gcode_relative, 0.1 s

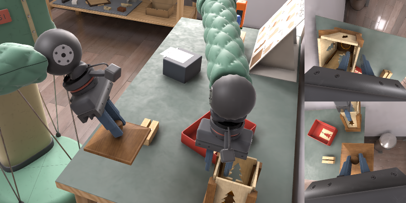R 744 -90 1024, 41 29 -87, 58 -81 0, 23. L 936 41 924, 0 0 -100, -94 -35 0, 32. Camera 1154 -430 1511, -53 58 -62, 74 67 0

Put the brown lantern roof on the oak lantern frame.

T1 G91 G1 X0.0 Y0.0 Z0.0 A0.0 B0.0 C0.0 S0.2
